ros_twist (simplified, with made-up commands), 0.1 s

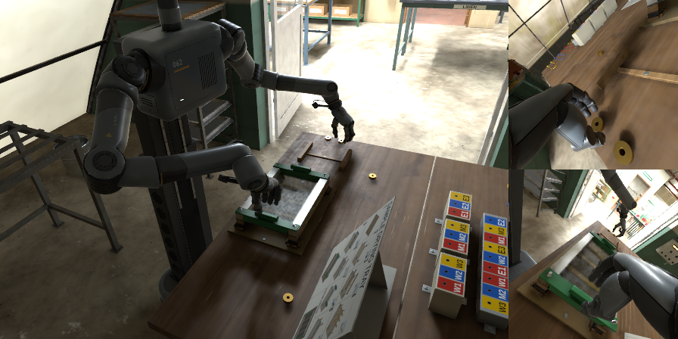R 413 -56 136, 0 0 -100, -23 97 0, 40, tips 17 18 124, 26 75 124, 6 75 124, -15 75 121. L 336 615 30, 0 0 -100, -98 21 0, 41, tips 16 -18 124, 26 -75 125, 6 -76 125, -13 -40 67. Base. Camera 991 -745 893, -54 62 -57, 78 63 -6

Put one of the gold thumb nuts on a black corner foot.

right_twist: {linear: {x: 0.000, y: 0.000, z: 0.000}, angular: {x: 0.00, y: 0.00, z: 0.00}}
right_gripper: {position: 0.040}
right_thumb: {thumb_x: 0.000, thumb_y: 0.000, thumb_z: 0.000}
right_index: {index_x: 0.000, index_y: 0.000, index_z: 0.000}
right_middle: {middle_x: 0.000, middle_y: 0.000, middle_z: 0.000}
right_ring: {ring_x: 0.000, ring_y: 0.000, ring_z: 0.000}
left_twist: {linear: {x: -0.004, y: -0.001, z: -0.029}, angular: {x: 0.00, y: 0.00, z: 0.00}}
left_gripper: {position: 0.041}
left_thumb: {thumb_x: 0.000, thumb_y: 0.000, thumb_z: 0.000}
left_index: {index_x: 0.000, index_y: 0.000, index_z: 0.000}
left_middle: {middle_x: 0.000, middle_y: 0.000, middle_z: 0.000}
left_ring: {ring_x: 0.000, ring_y: 0.000, ring_z: 0.000}
cmd_vel: {linear: {x: 0.000, y: 0.000}, angular: {z: 0.00}}
